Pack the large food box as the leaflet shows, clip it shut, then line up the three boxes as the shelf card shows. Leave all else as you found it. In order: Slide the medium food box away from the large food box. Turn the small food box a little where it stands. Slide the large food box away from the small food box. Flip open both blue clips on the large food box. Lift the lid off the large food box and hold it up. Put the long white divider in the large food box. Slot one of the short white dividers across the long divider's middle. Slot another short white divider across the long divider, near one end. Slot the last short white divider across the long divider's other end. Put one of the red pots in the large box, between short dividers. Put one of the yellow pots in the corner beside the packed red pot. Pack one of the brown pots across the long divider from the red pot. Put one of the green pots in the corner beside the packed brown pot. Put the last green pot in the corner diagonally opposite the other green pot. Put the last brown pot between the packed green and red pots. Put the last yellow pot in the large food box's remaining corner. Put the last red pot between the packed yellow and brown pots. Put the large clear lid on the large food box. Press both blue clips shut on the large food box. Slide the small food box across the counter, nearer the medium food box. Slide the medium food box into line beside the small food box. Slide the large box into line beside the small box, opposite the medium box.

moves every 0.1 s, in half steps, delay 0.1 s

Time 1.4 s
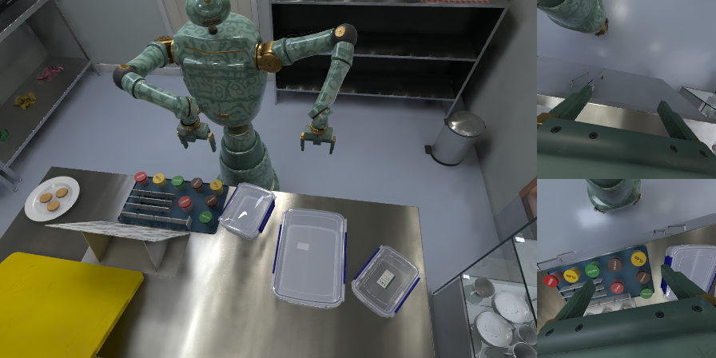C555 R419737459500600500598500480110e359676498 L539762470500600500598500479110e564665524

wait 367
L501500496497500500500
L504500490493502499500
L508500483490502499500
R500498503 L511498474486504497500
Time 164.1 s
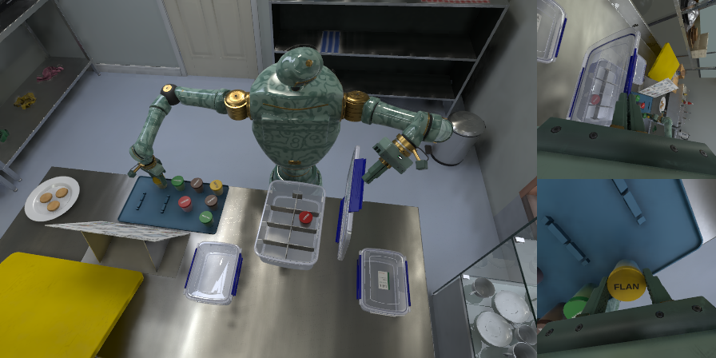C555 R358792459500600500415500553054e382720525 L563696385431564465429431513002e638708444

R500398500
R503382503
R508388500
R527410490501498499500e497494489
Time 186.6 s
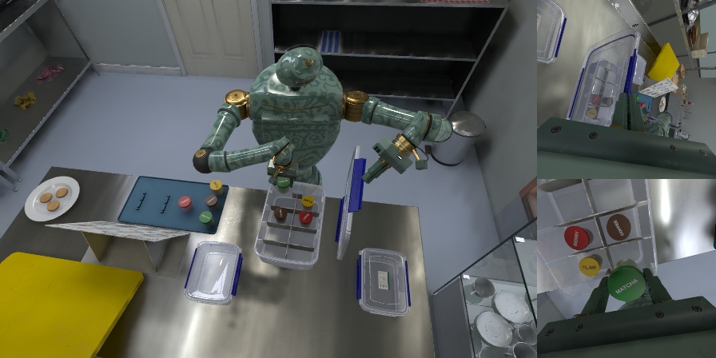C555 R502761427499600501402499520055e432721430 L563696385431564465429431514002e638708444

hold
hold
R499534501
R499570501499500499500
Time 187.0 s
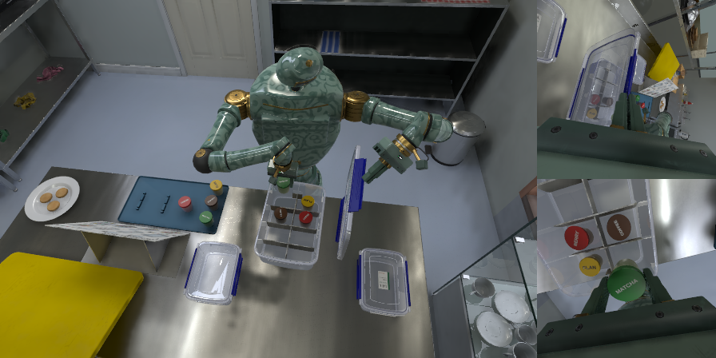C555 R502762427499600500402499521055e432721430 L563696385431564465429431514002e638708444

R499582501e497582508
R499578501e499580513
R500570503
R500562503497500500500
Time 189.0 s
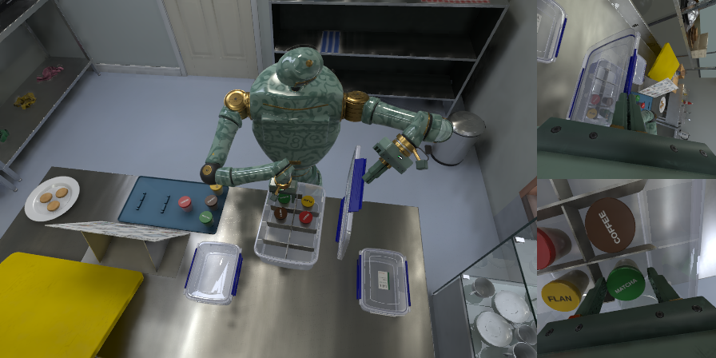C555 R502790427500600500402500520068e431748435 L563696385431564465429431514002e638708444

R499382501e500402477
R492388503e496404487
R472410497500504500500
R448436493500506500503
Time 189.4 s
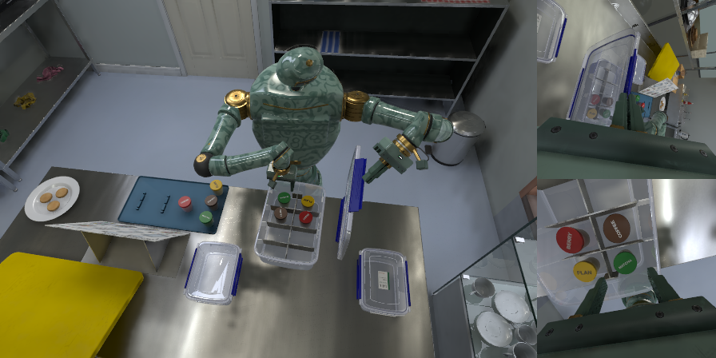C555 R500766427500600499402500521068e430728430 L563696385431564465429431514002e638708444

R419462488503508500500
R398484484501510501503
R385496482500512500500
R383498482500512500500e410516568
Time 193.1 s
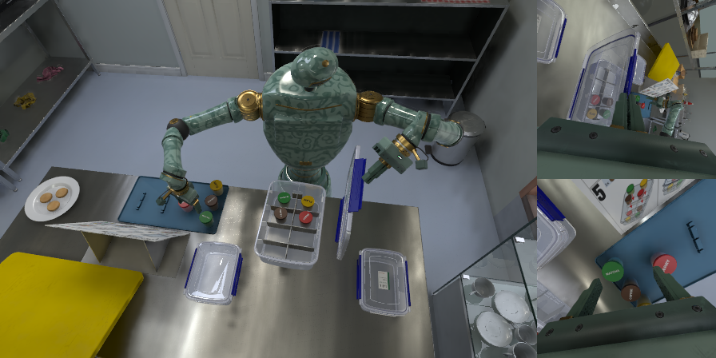C555 R409767408500600500415500552085e396728478 L563696385431564465429431514002e646707437

L467498504500502500500 B501514502
L472498506 B501514501
L473498504 B501513501
L479498504 B501511501
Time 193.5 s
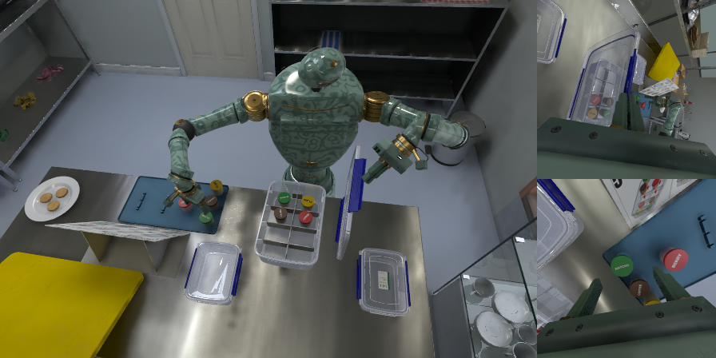C555 R416767407500600500415500552085e402728476 L563696385431564466429431514002e649706433

L479498504 B501510501
L482498504 B500508501
L487498504 B500506500
L492496503 B500504500
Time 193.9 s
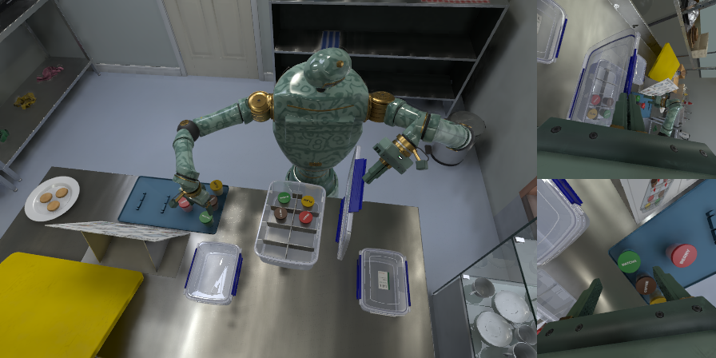C555 R420767406500600500414500552085e407728475 L563696385431564465429431514002e651705431

L496498501
hold
hold
hold
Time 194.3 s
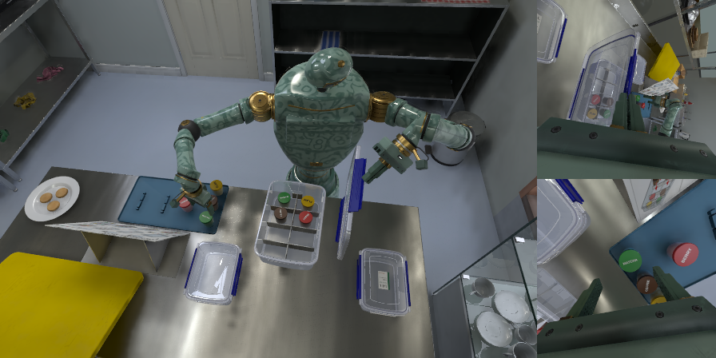C555 R421767406500600500414500552085e408728475 L563696385431564465429431514002e652705431

hold
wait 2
R496532504500500500493
R490566507500500500490
R490576507
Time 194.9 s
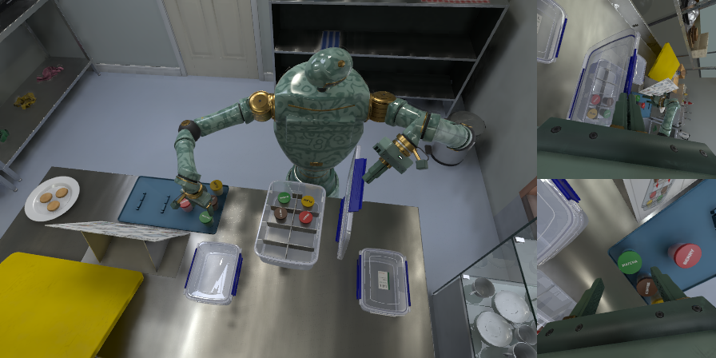C555 R420772406500600500414500552075e408729476 L563696385431564465429431514002e652705431

R493570504
R497566503
R500560503
R499538501
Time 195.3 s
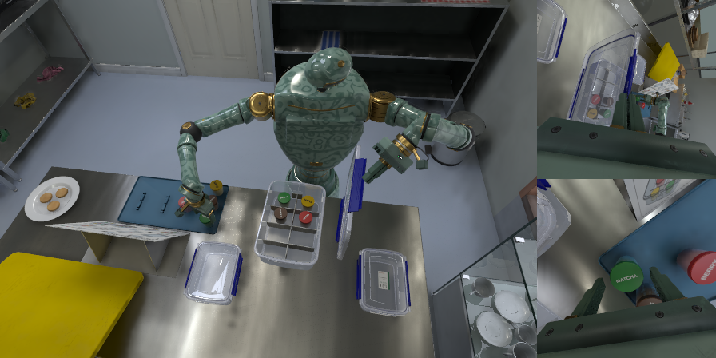C555 R419788407500600500414500552075e408733478 L563696385431564465429431514002e652705431

R499516501500500500474
R501504501
hold
hold
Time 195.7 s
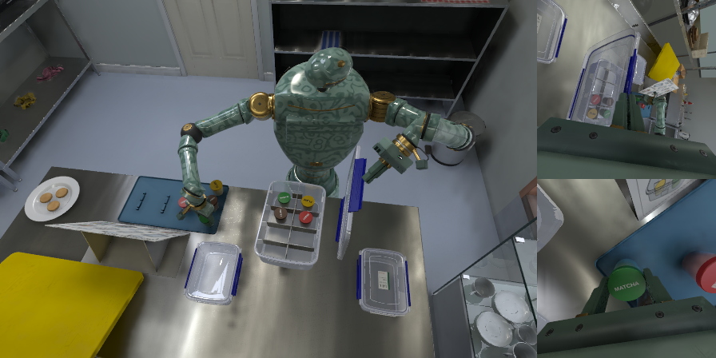C555 R419791407500600500414500552055e408735478 L563696385431564465429431514002e652705431

hold
R501500501500500500492
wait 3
R501446501
R501394501
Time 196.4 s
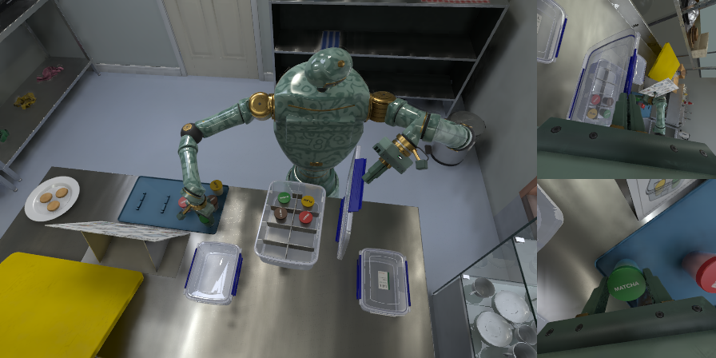C555 R419790407500600501414500552055e408735478 L563696385431564465429431514002e652705431

R503376500
R510384499
R532410487500496500500
R559440474500494500500
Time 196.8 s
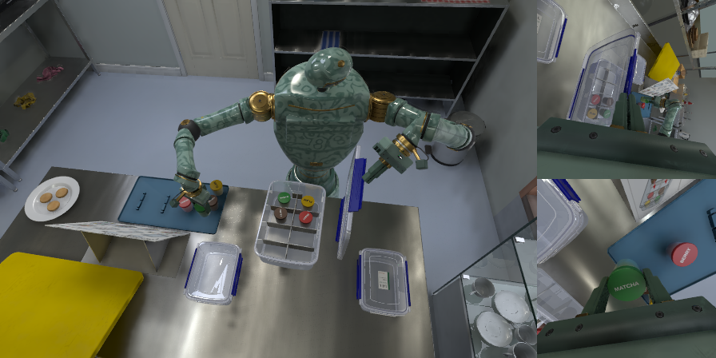C555 R421765406500600500414500551055e408728476 L563696385431564465429431514002e652705431

R585468463501492501500
R603488456500490500500
R613496454500488500500
R614498453500488500500
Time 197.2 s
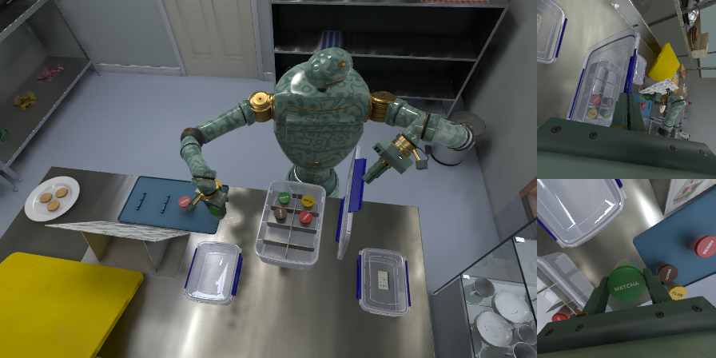C555 R441760397500600500411500545055e413726463 L563696385431564465429431514002e652705431

R613498454499488499500
R613500454499488499500
R614500453499488499500
R614498453499490499500
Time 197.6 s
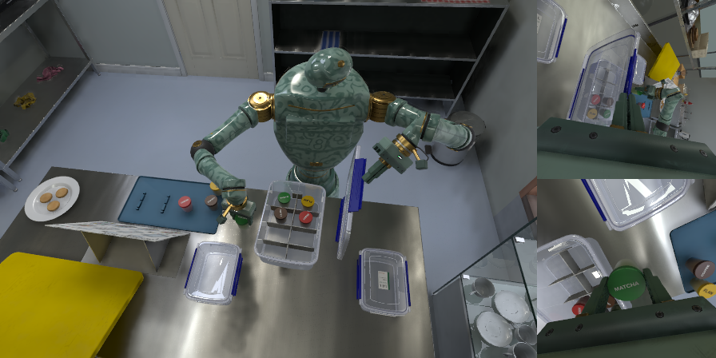C555 R466760386500600501407499536055e426726445 L563696385431564465429431514002e652705431

R613500454499490499500
R613500454499488499500
R611500453497488500500
R611500453497490500500
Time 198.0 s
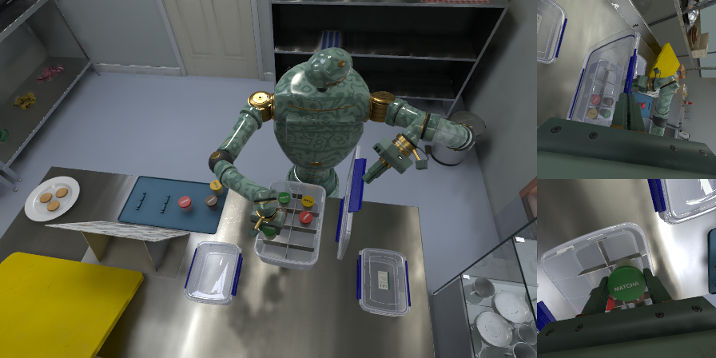C555 R491760375500600501404499528055e445725430 L563696385432564465429431514002e652705431

R614500453499490499500
R607498457499488499500
R565498474
R518500493
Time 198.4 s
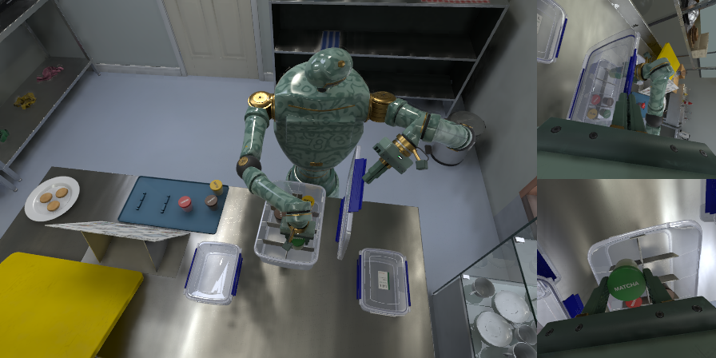C555 R515760365499600502402499520055e472723421 L564696385431564465429431514002e652705431

hold
hold
hold
hold
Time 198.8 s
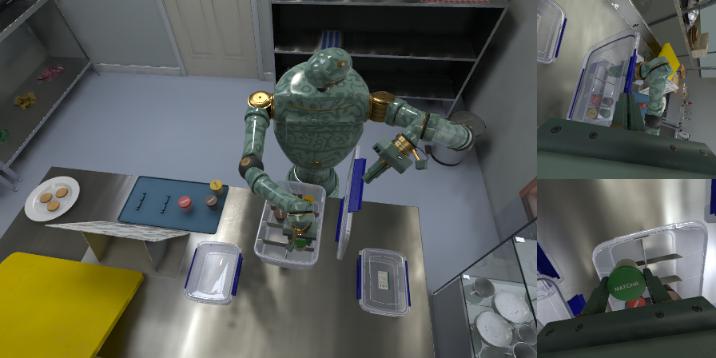C555 R515760364500600500402500521055e474723421 L563696385431564465429431514002e652705431

hold
hold
R500534500
R500572497e501556504
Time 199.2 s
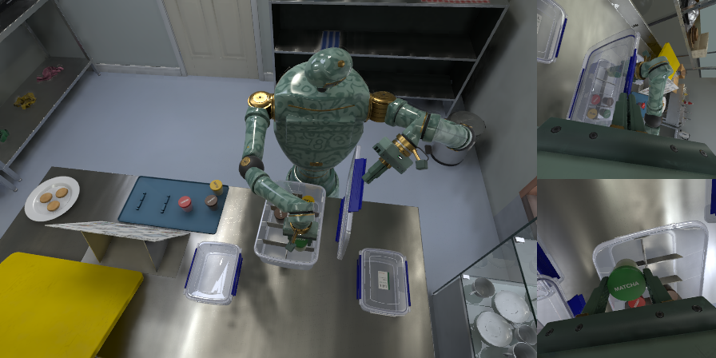C555 R515761364500600500402500521055e474723421 L563696385431564465429431514002e652705431

R500584497
R499580499497498500500
R499570501
R500562503
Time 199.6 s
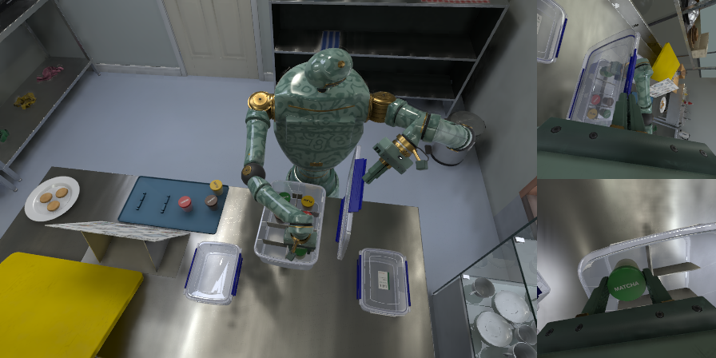C555 R515780364500600500402500520055e474735422 L563696385431564466429431514002e652705431

R500552500
R500540500
R500522503
R500510503500502500513
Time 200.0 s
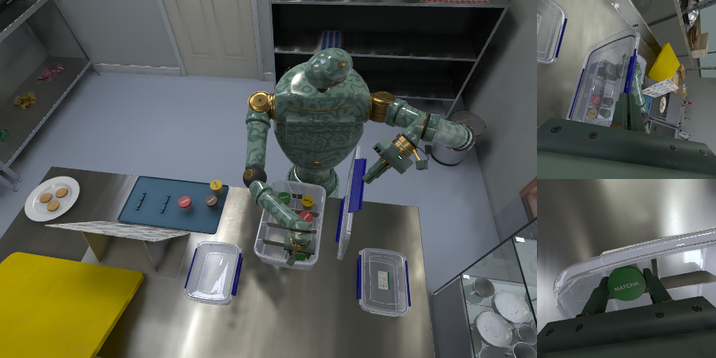C555 R515791364500600500402500520055e475742424 L563696385431564465429431514002e652705431

hold
hold
hold
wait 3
R499446501
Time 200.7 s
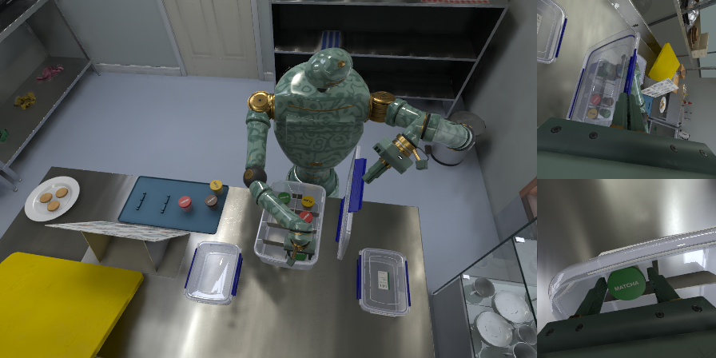C555 R515791364500600500402500520068e475743424 L563696385431564465429431514002e652705431

R499394501
R499378504
R492388509
R472410520500502500500
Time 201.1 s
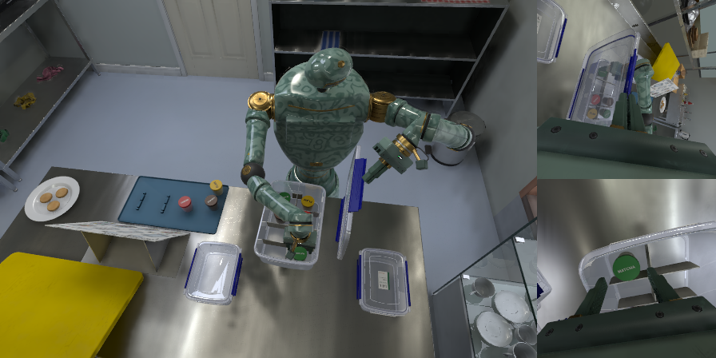C555 R515774364500600499402500520068e474733422 L563696385431564465429431514002e652705431

R449436534500506500504
R422466550501510501500
R406488561503510500500
R399498568501510499500
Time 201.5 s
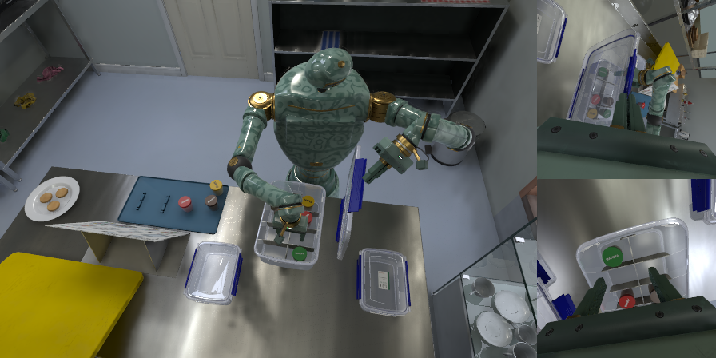C555 R504759371499600499403500525072e459726424 L563696385431564466429431514002e652705431

R397500570503512500504
R397498570503512500500
R397498570503512500500
R397500570503512500500
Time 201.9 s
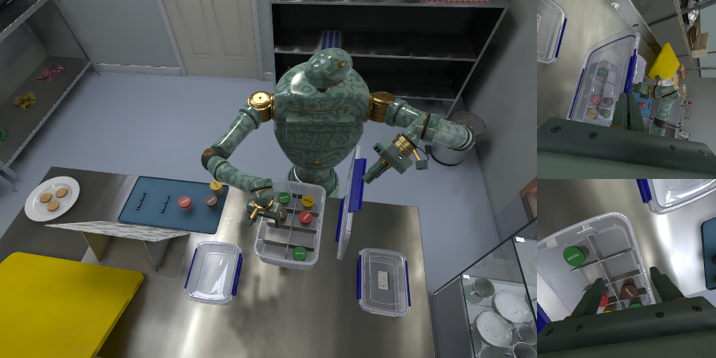C555 R482759386500600498405500533076e435726437 L563696385431564466429431514002e652705431

R399500568503512500505
R399500568503512500500
R397500570503512500500
R399500568503512500500
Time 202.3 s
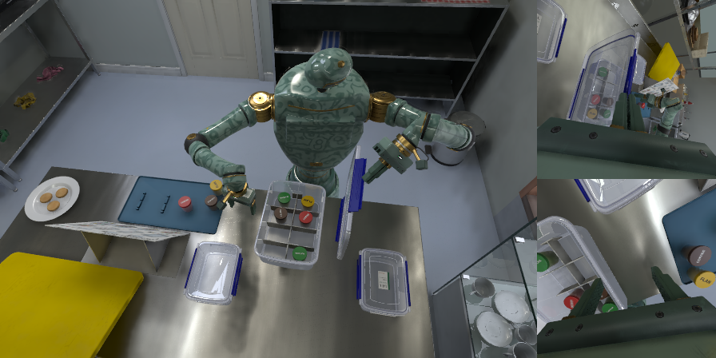C555 R460759401500600499409501541081e417725456 L563696385431564466429431514002e652705431

R399500568501512501504
R399504568501512501500
R403514567500510500500
R411536558500508500500
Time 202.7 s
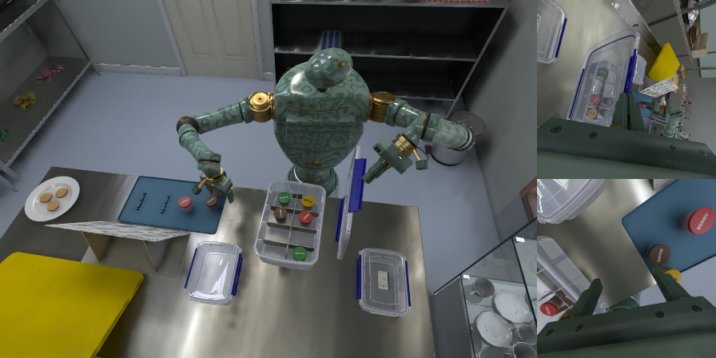C555 R438760416500600499413500549085e407723479 L563696385431564465429431514002e652705431

R427554548
R458538528
hold
hold
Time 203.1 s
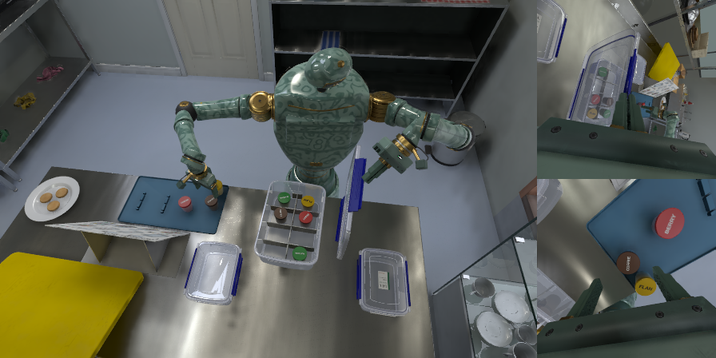C555 R423768426500600499415501552085e404721496 L563696385431564465429431514002e652705431

R500498500
hold
hold
R501530504501500501493
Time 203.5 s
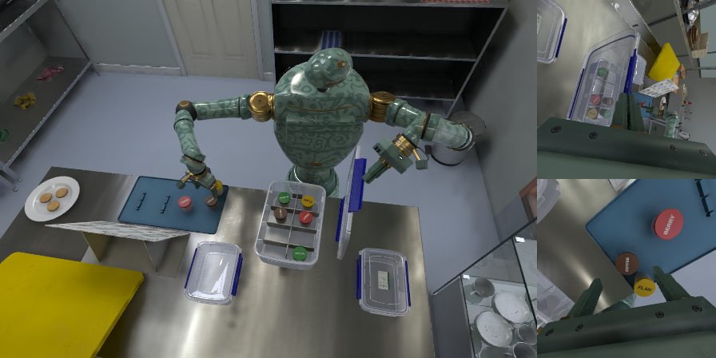C555 R422768426500600499415500552085e404721496 L563696385431564465429431514002e652705431

R500562506501500501490
R499570504
R499566504
R500560503500500500500
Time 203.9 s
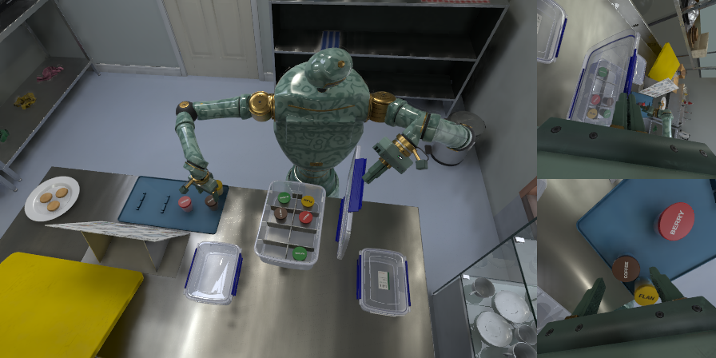C555 R422779427500600500415499552075e404722497 L563696385431564465429431514002e652705431

R501552501
R500536500
R500516500500500500474
hold
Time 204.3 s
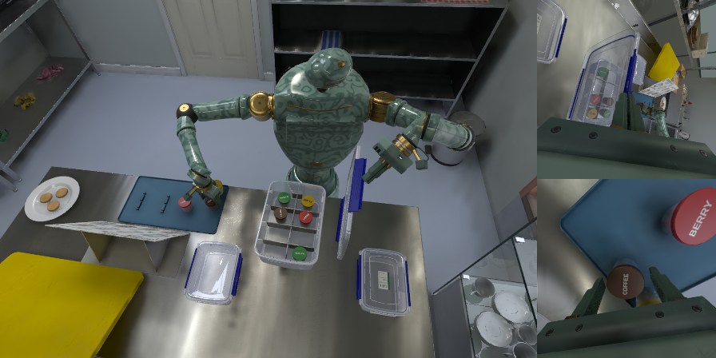C555 R422791427500600501415499552075e404724496 L563696385431564465429431514002e652705431

hold
hold
hold
R499500501499500499492
hold
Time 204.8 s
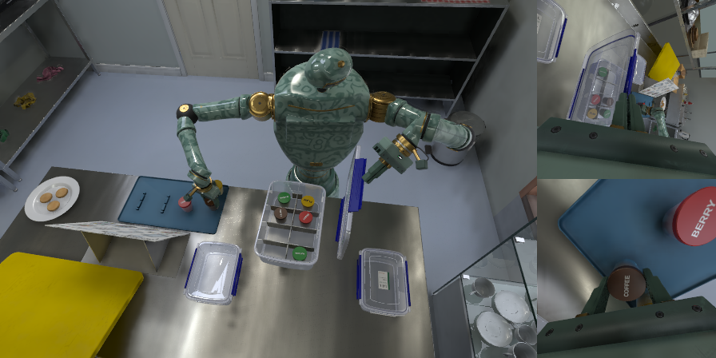C555 R422791427500600501415499552055e404724495 L563696385431564465429431514002e652705431

hold
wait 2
R501446501
R501394501
R506378500
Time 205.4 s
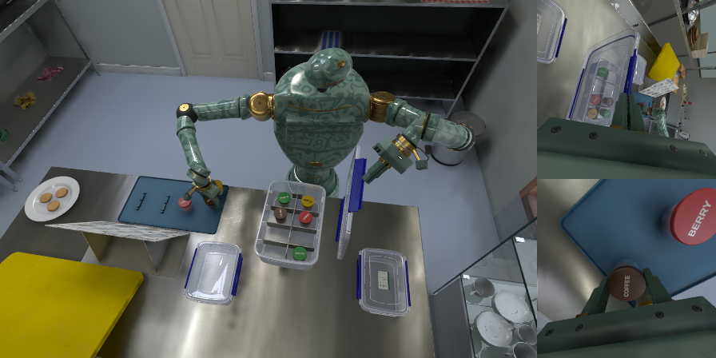C555 R422787427500600500415500552055e404723497 L563696385431564465429431514002e652705431

R513384496
R534412486501496501500
R561440473501494501500
R587470460500492500500
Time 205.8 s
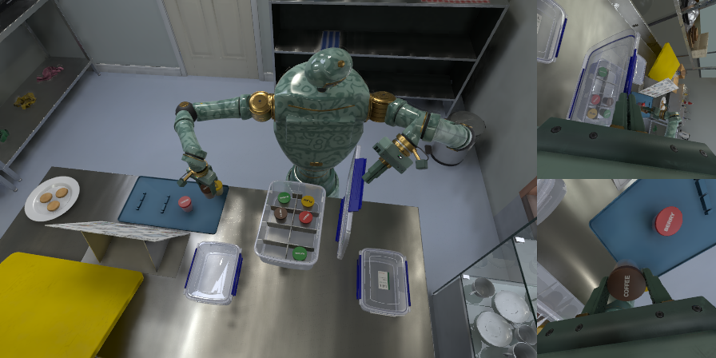C555 R426763426500600500414500551055e404722493 L563696385431564465429431514002e652705431

R606490453500490500500e522514404
R613498451501488499500
R616498451499488499500
R616500451499488499500
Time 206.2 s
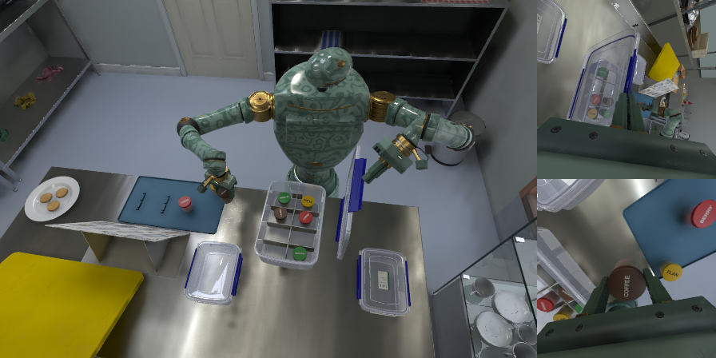C555 R447760415499600501411499545055e409725472 L563696385431564465429431514002e652705431

R616500451499488499500
R616500451499488499500
R614500453499488499500
R613500451499488499500
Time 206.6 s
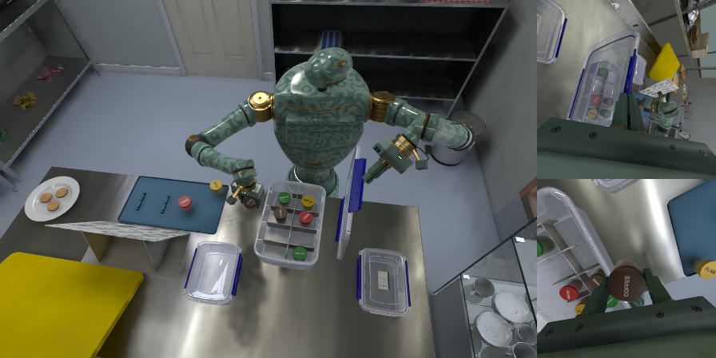C555 R473760404499600501407499536055e422726450 L563696385432564465429431514002e652705431

R614500450499488499500
R614500450499490499500
R616500451499490499500e604510440
R616500451497488497500
